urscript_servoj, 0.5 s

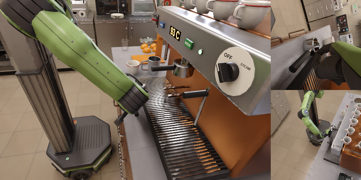R joints -49 103 82 59 3, 412 -429 76, 57 22 -79, -29 96 6, 0, tips 33 78 94, 29 110 121, 5 40 64, -10 38 59. Torso joints 719. Camera 284 -879 488, 16 79 -59, 98 -19 2
servoj([-0.8546, 1.8041, 1.4231, 1.0314, 0.0596])
rq_move(255)
set_thumb([0.033, 0.078, 0.094])
set_index([0.029, 0.110, 0.121])
set_middle([0.005, 0.040, 0.064])
set_ring([-0.010, 0.038, 0.059])
set_torso([0.719])

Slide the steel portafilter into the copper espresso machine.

servoj([-0.9201, 1.9663, 1.4932, 0.8176, 0.1910])
set_thumb([0.033, 0.078, 0.095])
